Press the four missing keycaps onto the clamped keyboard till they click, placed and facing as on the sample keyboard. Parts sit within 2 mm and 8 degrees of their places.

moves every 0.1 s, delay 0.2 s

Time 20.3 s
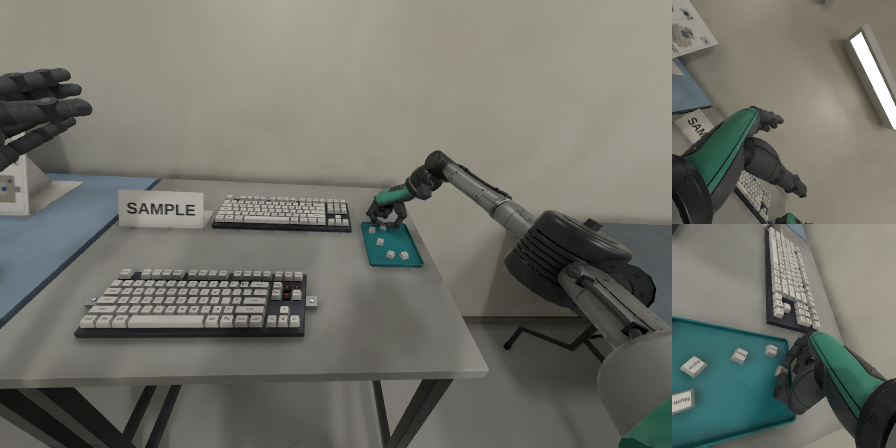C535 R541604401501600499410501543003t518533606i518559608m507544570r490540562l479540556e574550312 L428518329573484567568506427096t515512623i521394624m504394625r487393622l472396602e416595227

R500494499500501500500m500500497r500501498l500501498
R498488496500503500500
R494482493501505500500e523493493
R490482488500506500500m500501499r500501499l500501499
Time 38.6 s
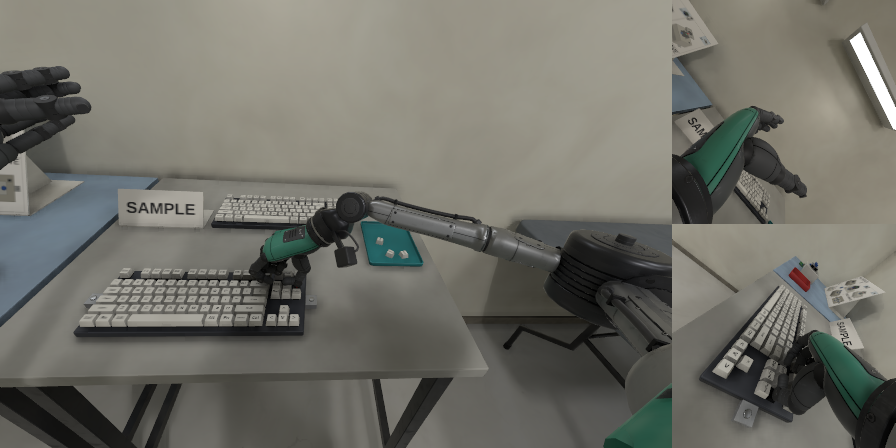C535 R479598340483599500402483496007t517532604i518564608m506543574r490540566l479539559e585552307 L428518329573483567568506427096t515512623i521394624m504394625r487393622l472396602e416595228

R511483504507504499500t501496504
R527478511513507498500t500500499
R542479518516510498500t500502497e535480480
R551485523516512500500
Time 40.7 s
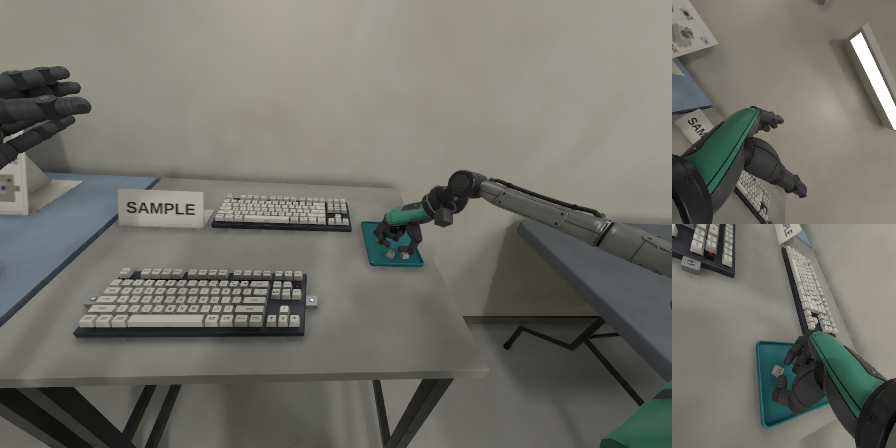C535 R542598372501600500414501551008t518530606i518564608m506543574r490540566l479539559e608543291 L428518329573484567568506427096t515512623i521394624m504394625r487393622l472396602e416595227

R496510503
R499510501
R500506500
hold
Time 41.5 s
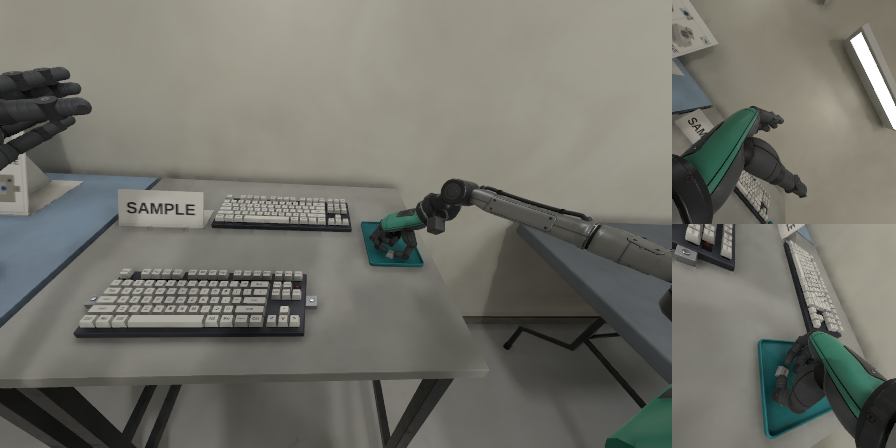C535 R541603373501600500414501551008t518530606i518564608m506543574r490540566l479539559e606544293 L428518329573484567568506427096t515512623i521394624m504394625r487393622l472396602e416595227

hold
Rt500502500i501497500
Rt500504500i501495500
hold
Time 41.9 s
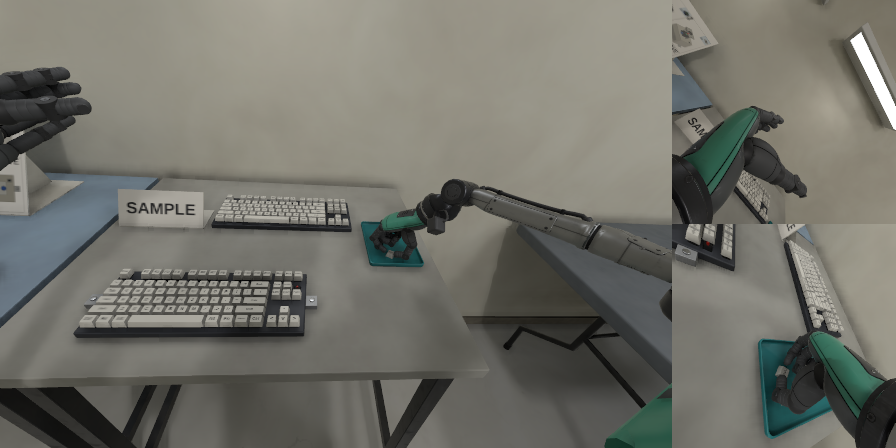C535 R541603373501600500414501551008t518530606i518563608m506543574r490540566l479539559e606544293 L428518329573484567568506427096t515512623i521394624m504394625r487393622l472396602e416595227

Rt500503500i500495500
Rt500498499i500499499
Rt500501498i500497498m500500499r500500499l500500499
Rt500503498i500497498m500500497r500500497l500500497
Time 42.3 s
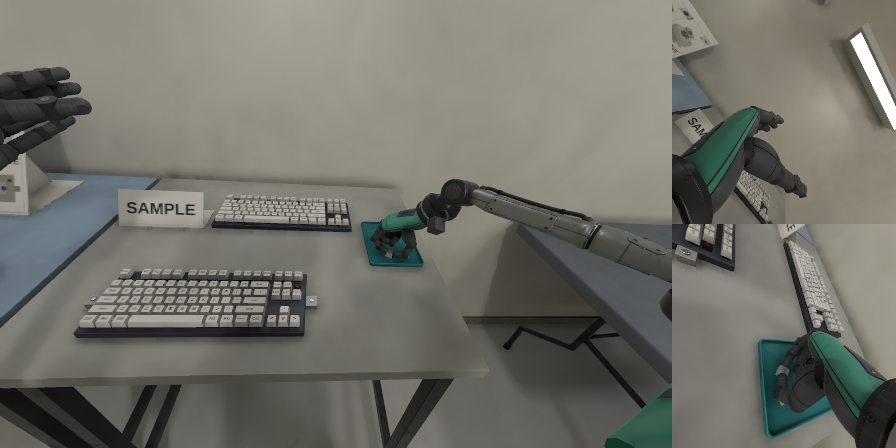C535 R541603373501600500414501551004t518533607i518559609m506543574r490540566l479539559e606544293 L428518329573484567568506427096t515512623i521394624m504394625r487393622l472396602e416595227

Ri500497499
Rt500504498i501496498m500500497r500500497l501500497
Rm500500497r500500497
Ri501495498m500500497r500500497l500501498
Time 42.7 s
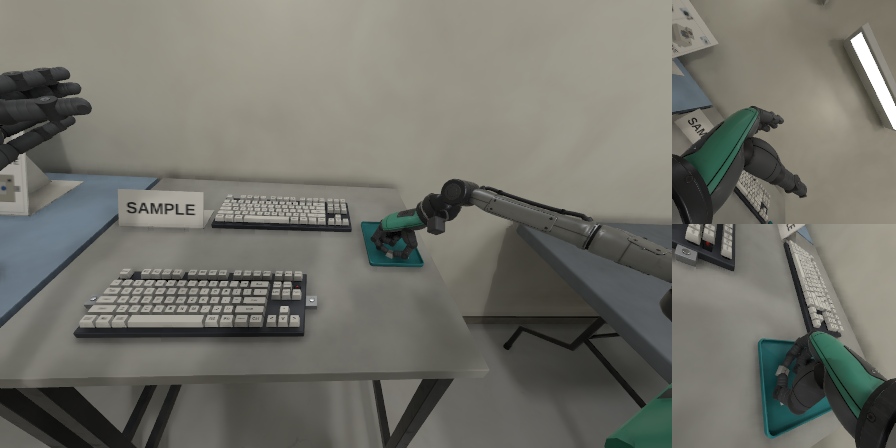C535 R541603373501600500414501551004t518533606i518559608m506543571r490540563l479539557e606544293 L428518329573484567568506427096t515512623i521394624m504394625r487393622l472396602e416595227

R500498500m500500497r500500497l500501498
R498491499500499500500
R495483497500497500500m500501497r500501498l500501498
R484474490500494500500
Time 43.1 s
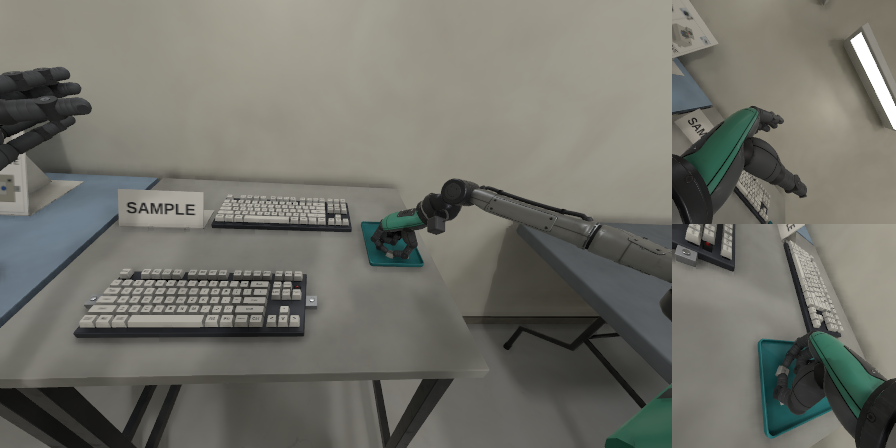C535 R541603373501600500414501551004t518533606i518559608m506543567r491540559l479540554e606544293 L428518329573484567568506427096t515512623i521394624m504394625r487393622l472396602e416595227

R472469483500492500500
R462473476500490500500r499501499
R458481473499488500500
R456488472499487500500
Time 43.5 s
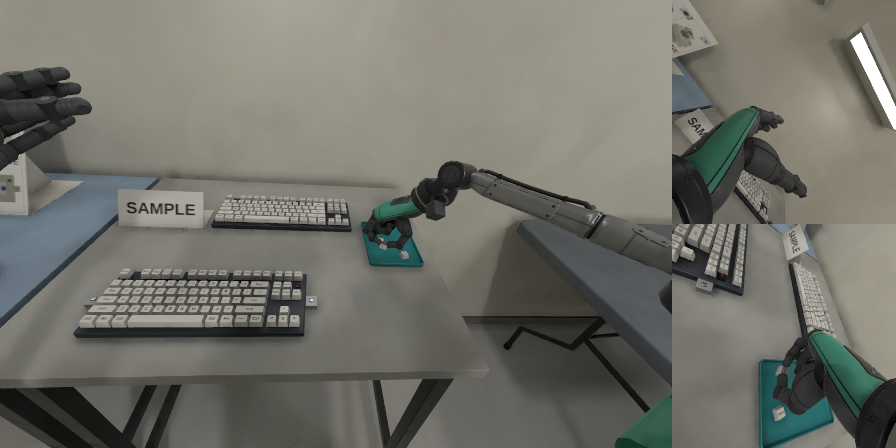C535 R533592368501600500410501543004t518533606i518559608m506544565r491541558l479541552e606543293 L428518329573484567568506427096t515512623i521394624m504394625r487393622l472396602e416595227

R455492472500487501500e486501513
R454497471500486501500e485500514
R454500471500485501500
R454504471499485501500
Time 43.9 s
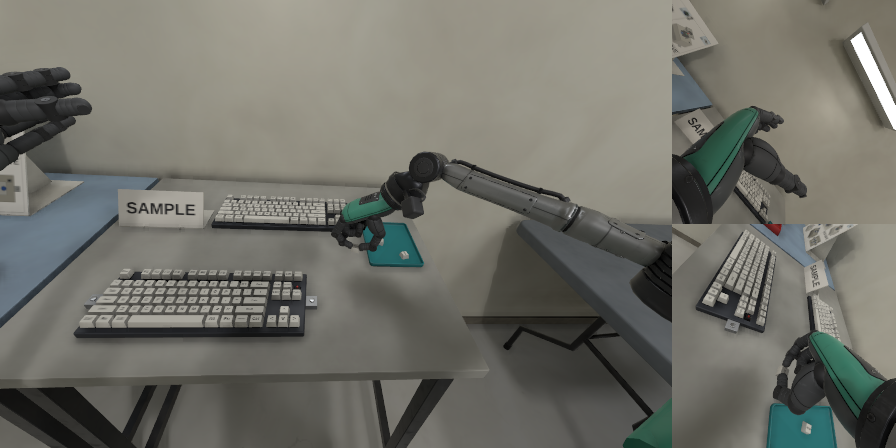C535 R514588356501600500403501525004t518533606i518559608m506544565r490541557l478541552e602543297 L428518329573484567568506427096t515512623i521394624m504394625r487393622l472396602e416595227

R456507472500486501500
R461512474500487500500
R468514479500489500500
R479513487500493501500
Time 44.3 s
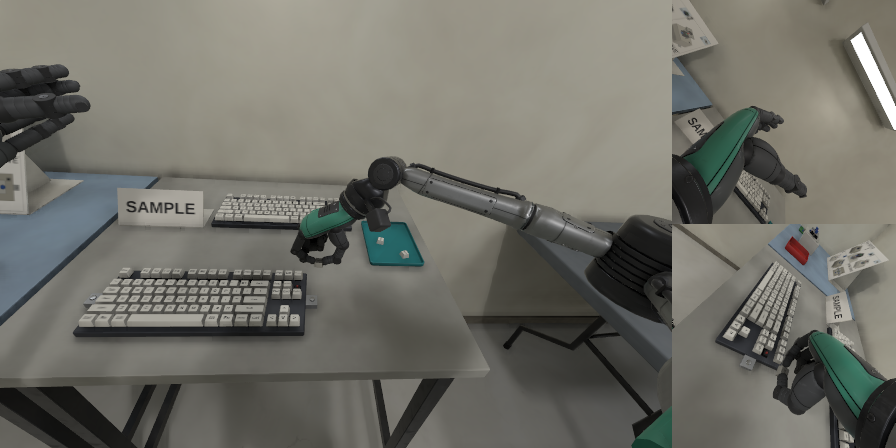C535 R496590345500600500400500505004t518533606i518559608m506544565r490541557l478541552e594544303 L428517329573483567568506427096t515512623i521394624m504394625r487393622l472396602e416595227

R490511493500496501500
R497507497
R500502499500499500500
R500500500
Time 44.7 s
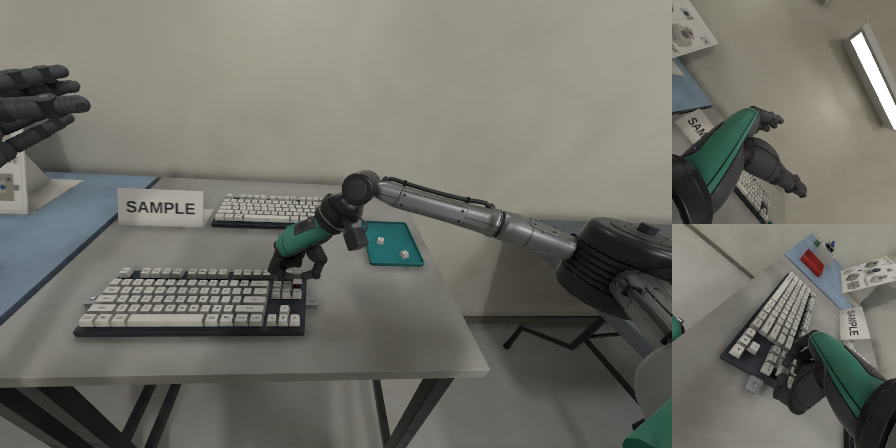C535 R488595340500600500400500495004t518533606i518559608m506544565r490541557l478541552e587548307 L428518329573484567568506427096t515512623i521394624m504394625r487393622l472396602e416595227

hold
R500500500500500501500t500503499r500501500
R501502500500500504500t500502499
R502504500499500507500i501496498m500500501r500500501l500500501
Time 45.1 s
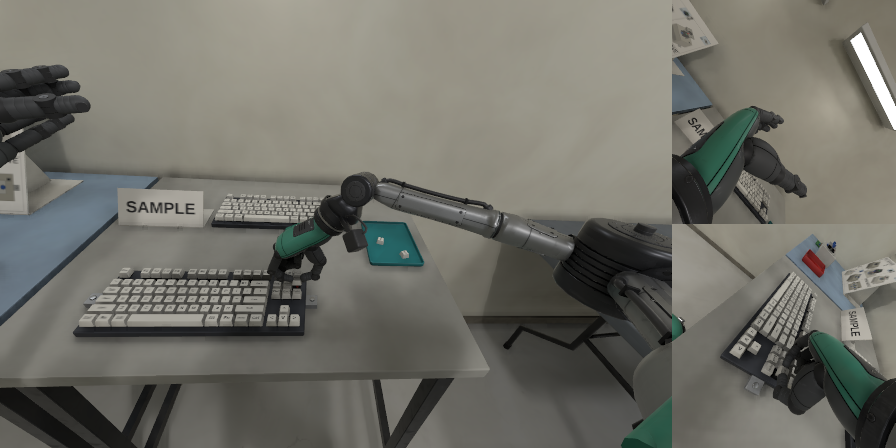C535 R488595340500600500400500495004t518533606i518559608m506544565r490541557l478541552e587548307 L428518329573484567568506427096t515512623i521394624m504394625r487393622l472396602e416595227

R501505499499500506500t500502499m500500502r500500502
R500505500i500497498l500499502
R500504500t500501499m500500502r500500502l501499502
R500503500
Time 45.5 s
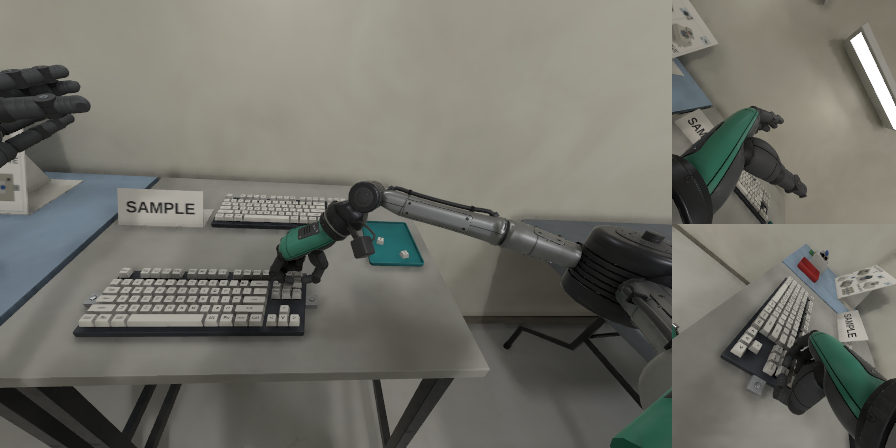C535 R488597340493600499400493495004t518533607i519559608m506544566r490542559l478541553e589549305 L428517329573484567568506427096t515512623i521394624m504394625r487393622l472396602e416595227

Rm500500502r500499501
Rl500500501
Rr500500501
hold
Ri500498499
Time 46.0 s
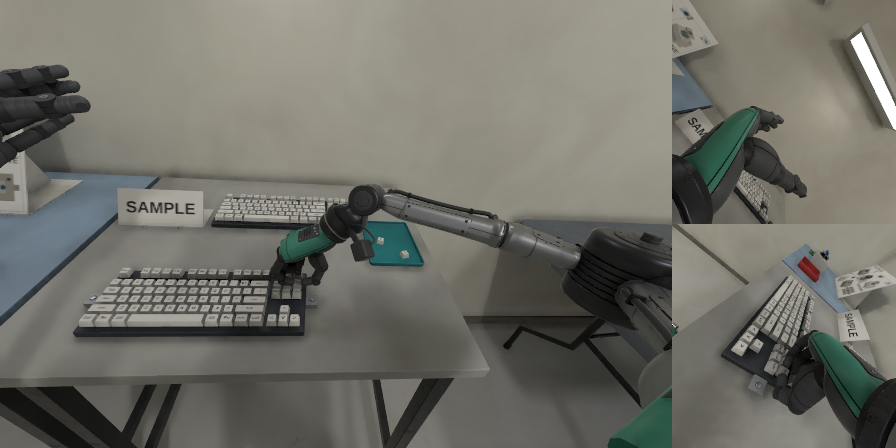C535 R488598340493600499400493495004t518533607i518559608m506544568r490541561l478540555e589550305 L428517329573484567568506427096t515512623i521394624m504394625r487393622l472396602e416595227

Rt500501500i500499500
Rt500499500i500501500r500500499
Rt500498500
Rt500497500i500502500
Rt500498500i500504500m500500502r500500502l500500501
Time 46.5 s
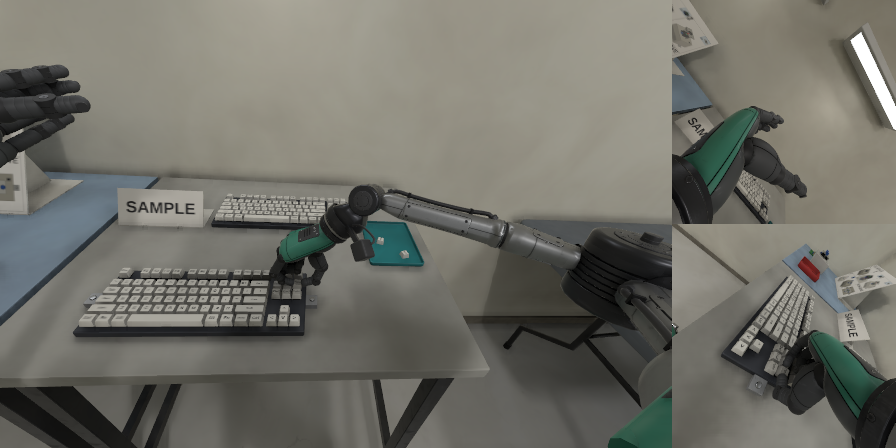C535 R488598340493600499400493495005t518532607i518559608m506544568r490541561l478540556e589550305 L428518329573484567568506427096t515512623i521394624m504394625r487393622l472396602e416595227

Rl500499502
Ri499502500m500499504l501499503
Rm500499504r500500502
Rm500500503r500500502
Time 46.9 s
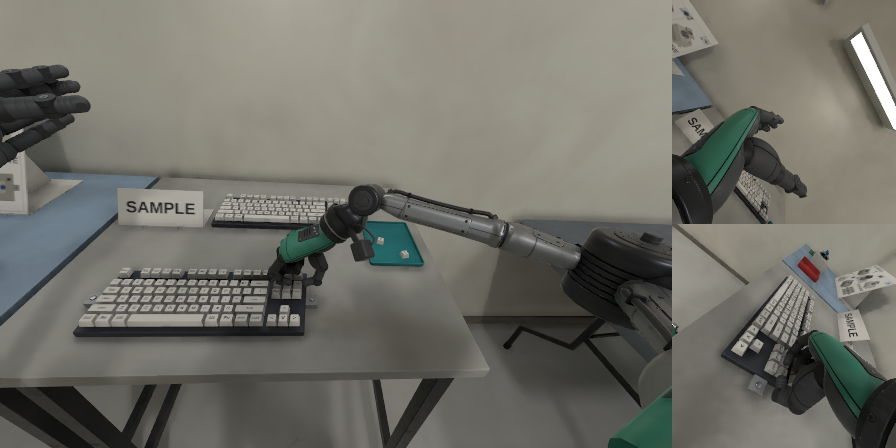C535 R488598340493600499400493495009t518530607i518563608m506544570r490541563l478539557e589550305 L428517329573484567568506427096t515512623i521394624m504394625r487393622l472396602e416595227

Rl500500501
Rr500499501
Rr500499501
Rr500499501
R500495500
R499491500500500501500e501494500
R492491500500500506500
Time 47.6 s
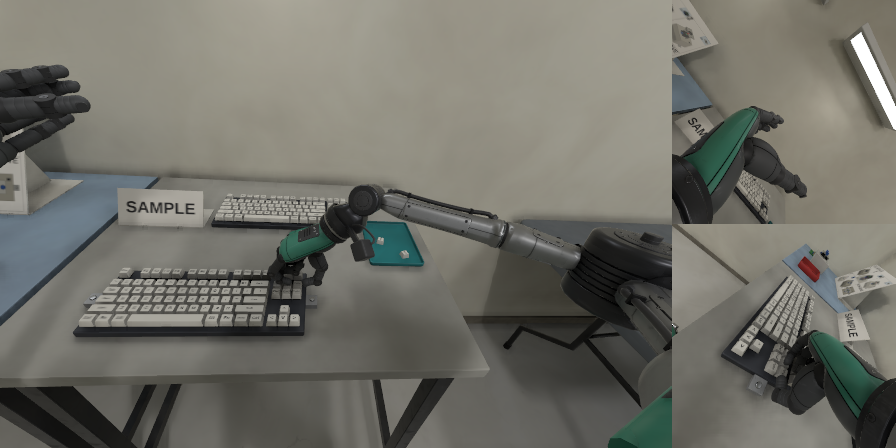C535 R488598340493600499400493495009t518530607i518564608m506544574r490540565l479539559e589550305 L428518329573484567568506427096t515512623i521394624m504394625r487393622l472396602e416595227

R485496500500500510500
R488502499499500508500
R495504500
R499507499
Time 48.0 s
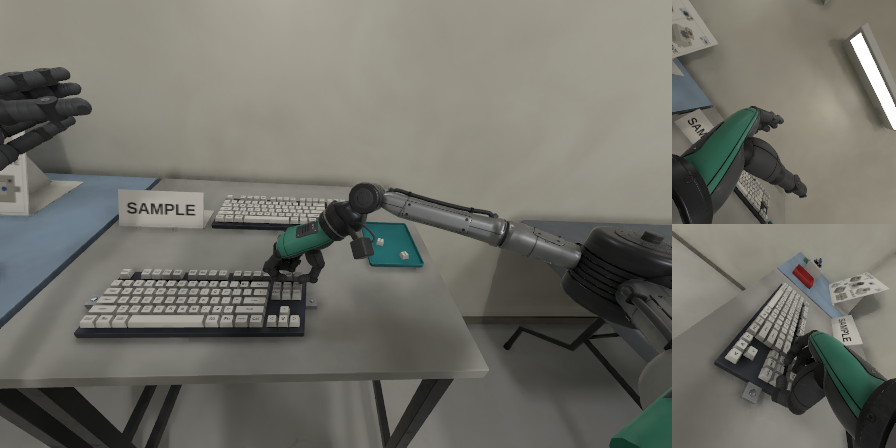C535 R485596340486599499401486495009t518530607i518564608m506544574r490540566l479539559e589550306 L428518329573483567568506427096t515512623i521394624m504394625r487393622l472396602e416595227

R500509499
R500510499
R500512500
R499512500500500500500t500499502
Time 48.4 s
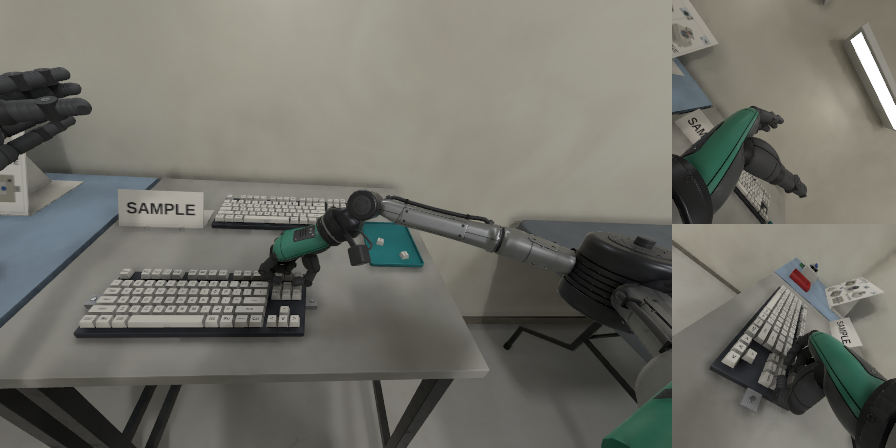C535 R483598340483598499402483495008t518530606i518564608m506544574r490540566l479539559e589552305 L428518329573484567568506427096t515512623i521394624m504394625r487393622l472396602e416595227

hold
hold
Rt499497504
R498508499
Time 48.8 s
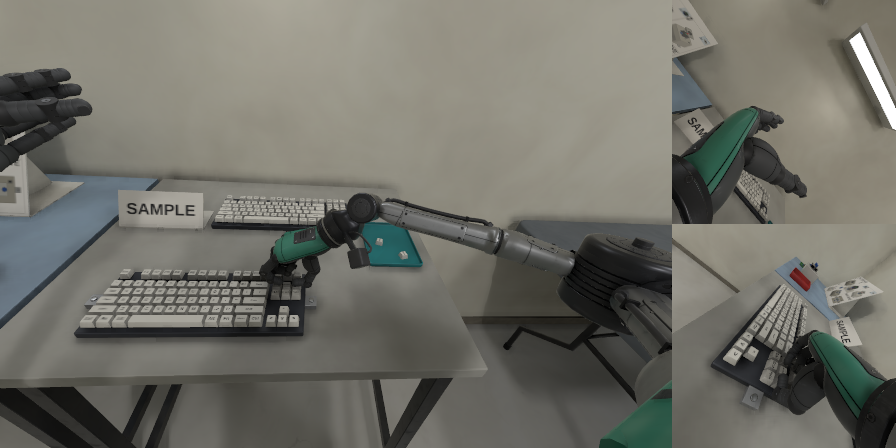C535 R483599341483599500402483495007t518532604i518564608m506544574r490540566l479539559e589552306 L428518329573484567568506427096t515512623i521394624m504394625r487393622l472396602e416595227

R498503499t499497505
R499496500t499497505
R500488501501504501500
R503480502504509501500t500498503
R510470505509516501500t500500499
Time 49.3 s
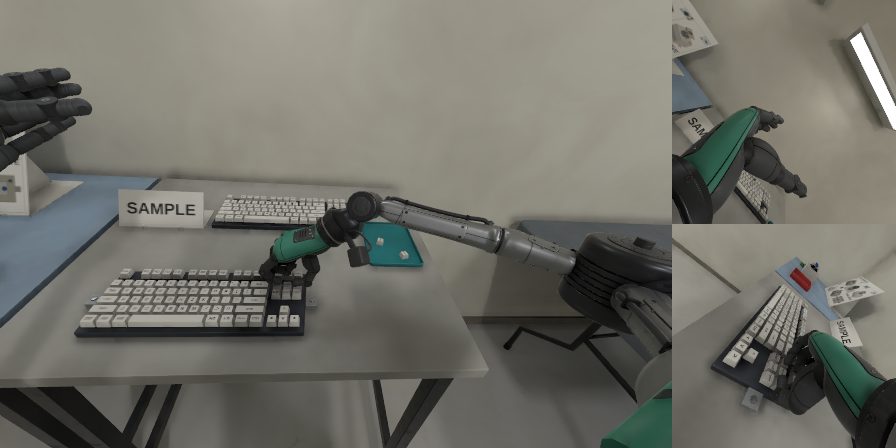C535 R483598340483599499402483495009t517530607i518564608m506544574r490540566l479539559e589552305 L428518329573484567568506427096t515512623i521394624m504394625r487393622l472396602e416595227

R516465508512522502500t501502498
R519468511512523503500t501502497
R518476511511521504500
R514484509508515504500
